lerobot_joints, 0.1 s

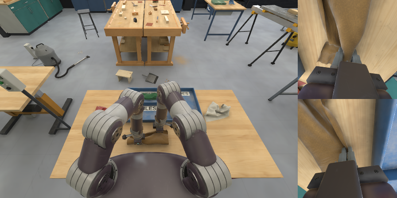R joints -19 67 12 102 -17 -1 -54, 385 -74 817, 1 1 -100, 100 0 1, 8. L joints -26 48 47 93 1 -8 -66, 305 73 816, 0 0 -100, -100 0 0, 29. Torso joints 831. Base. Head 0 52. Camera 18 0 1700, 61 0 -79, 0 -100 0
{"right_j1.pos": -19.2, "right_j2.pos": 67.3, "right_j3.pos": 11.6, "right_j4.pos": 101.7, "right_j5.pos": -16.6, "right_j6.pos": -1.4, "right_j7.pos": -54.3, "right_grip.pos": 8, "left_j1.pos": -25.6, "left_j2.pos": 47.7, "left_j3.pos": 47.4, "left_j4.pos": 92.8, "left_j5.pos": 1.4, "left_j6.pos": -7.9, "left_j7.pos": -65.8, "left_grip.pos": 31, "t1.pos": 831.4, "forward.pos": 0.0, "left.pos": 0.0, "turn_left.pos": 0.0, "pan.pos": 0.0, "tilt.pos": 52.1}

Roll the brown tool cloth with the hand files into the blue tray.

{"right_j1.pos": -18.7, "right_j2.pos": 72.7, "right_j3.pos": 1.4, "right_j4.pos": 106.1, "right_j5.pos": -20.8, "right_j6.pos": -1.1, "right_j7.pos": -50.6, "right_grip.pos": 7, "left_j1.pos": -25.5, "left_j2.pos": 47.9, "left_j3.pos": 47.3, "left_j4.pos": 92.7, "left_j5.pos": 1.3, "left_j6.pos": -7.9, "left_j7.pos": -65.8, "left_grip.pos": 29, "t1.pos": 831.3, "forward.pos": 0.0, "left.pos": 0.0, "turn_left.pos": 0.0, "pan.pos": 0.0, "tilt.pos": 52.1}
